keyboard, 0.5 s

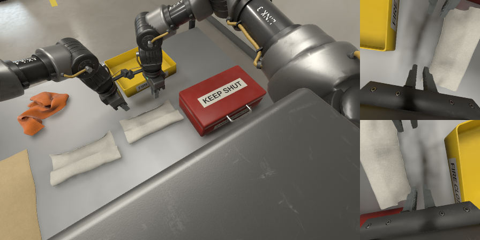R -112 579 455, -6 100 -4, -52 0 86, 16. L -232 579 389, 17 98 10, 52 0 -85, 16. Base. Head -31 61. Camera 641, 0 87 48, 100 0 0

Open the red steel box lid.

R> r12 w1 L> r11
